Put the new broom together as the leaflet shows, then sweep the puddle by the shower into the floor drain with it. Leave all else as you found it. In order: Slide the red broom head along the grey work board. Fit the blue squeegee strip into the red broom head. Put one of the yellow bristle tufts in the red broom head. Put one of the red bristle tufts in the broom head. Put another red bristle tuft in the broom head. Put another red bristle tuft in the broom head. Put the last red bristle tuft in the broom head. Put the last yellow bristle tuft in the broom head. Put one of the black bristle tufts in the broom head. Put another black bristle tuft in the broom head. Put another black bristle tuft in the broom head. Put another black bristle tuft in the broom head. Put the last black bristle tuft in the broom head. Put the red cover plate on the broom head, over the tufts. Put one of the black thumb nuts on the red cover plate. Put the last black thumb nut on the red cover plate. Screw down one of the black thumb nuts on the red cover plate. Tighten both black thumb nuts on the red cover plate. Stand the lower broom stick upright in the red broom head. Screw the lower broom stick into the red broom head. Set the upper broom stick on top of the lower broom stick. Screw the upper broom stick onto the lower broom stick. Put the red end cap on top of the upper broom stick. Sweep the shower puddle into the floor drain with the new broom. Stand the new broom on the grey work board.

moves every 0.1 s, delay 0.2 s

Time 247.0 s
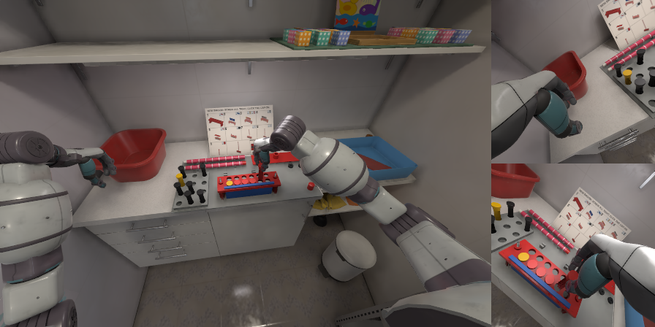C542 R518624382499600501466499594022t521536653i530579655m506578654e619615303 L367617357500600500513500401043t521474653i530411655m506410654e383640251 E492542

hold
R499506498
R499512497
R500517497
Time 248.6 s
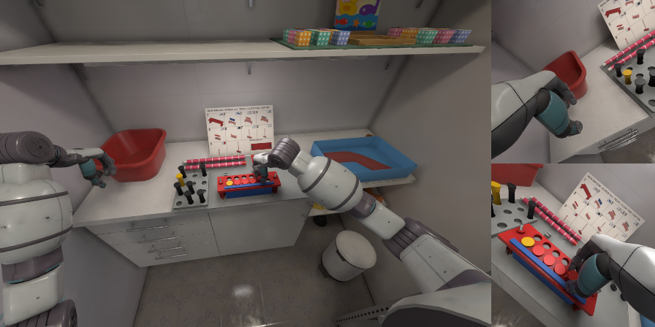C542 R518643381500600500466500594023t521536653i530579655m506578654e619622296 L367617357500600500513500401043t521474653i530411655m506410654e383640251 E492542

hold
R500501500t500499500i500501500m500501500
Ri500501500m500501500
Rt500497500i500503500m500503500
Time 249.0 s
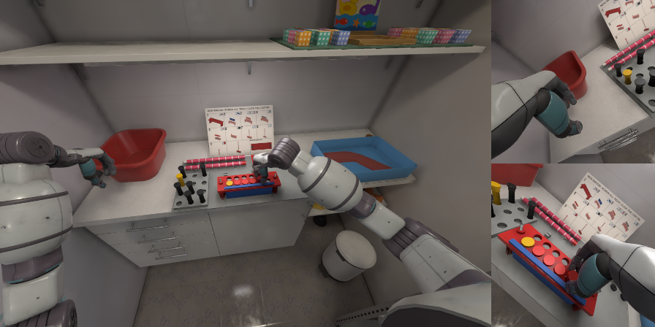C542 R518643381500600500466500594026t521534654i530581655m506579654e619622296 L367617357500600500513500401043t521474653i530411655m506410654e383640251 E492542

Rt500493500i500507500m500508500
Rt500491500i500507500m500508500
Rt500492499m500505500
Rt500498499i500501499
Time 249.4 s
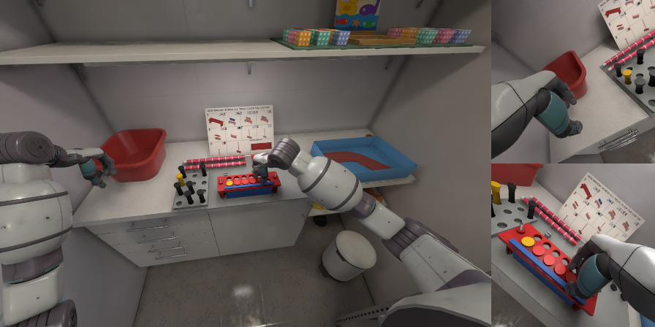C542 R518644381500600500466500594036t521529654i530586655m506585654e619622296 L367617357500600500513500401043t521474653i530411655m506410654e383640251 E492542

Rt500502500
hold
hold
R499498500t500501500
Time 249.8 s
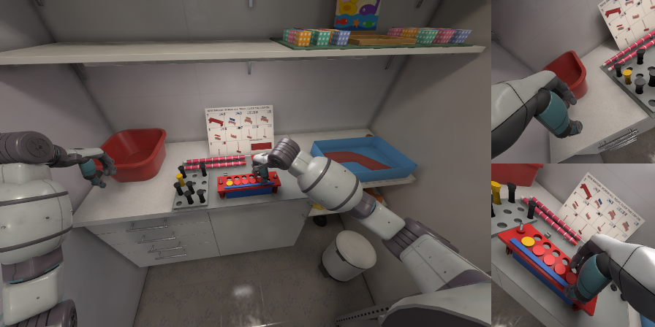C542 R518644381500600500466500594041t521526653i530588654m506588654e619622296 L367617357500600500513500401043t521474653i530411655m506410654e383640251 E492542

R496488500500499500500e498494508
R489477501500498500500e493492515
R472478503500495500500e480495522
R455487503500492500500
